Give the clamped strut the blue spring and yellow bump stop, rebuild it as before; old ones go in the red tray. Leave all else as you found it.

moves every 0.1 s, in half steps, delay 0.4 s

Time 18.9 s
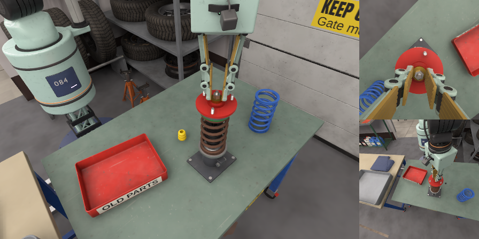C545 R519583360500600500405500533027e435436414

R500500500500580500500
R500500500500580500500
R500500502500580500500
R500500502500580500500
R500500500500582500500
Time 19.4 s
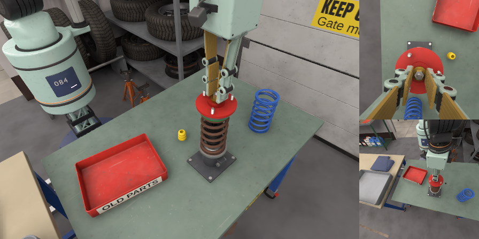C545 R519583360500600500456500590027e435436414

R500500500500582500500
R500500500500580500500
R500500500500580500500
R500500500500580500500
R500500500500580500500
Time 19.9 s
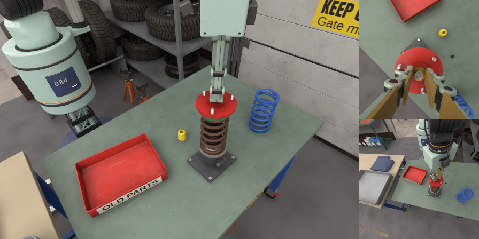C545 R519583360500600500531500595027e435436414

R500500500500580500500
R500500500500582500500
R500500500500582500500
R500500500500580500500
R500500500500580500500
